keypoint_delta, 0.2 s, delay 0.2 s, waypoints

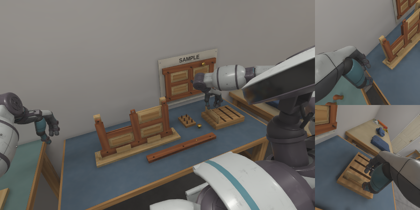R 330 671 1091, 1 100 0, 94 -1 34, 34, tips 21 30 153, 34 85 154, 9 85 155. L -515 475 619, 0 100 0, 8 0 -100, 34, tips 21 -31 153, 33 -85 155, 9 -85 155. Base. Camera 1610, -4 50 87, 100 9 0

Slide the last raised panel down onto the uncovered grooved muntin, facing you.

R500540500496500498504500502t500499500i500500500m500499500 L500501500500499504500499495t500500500i501499500m500500500 B500501500
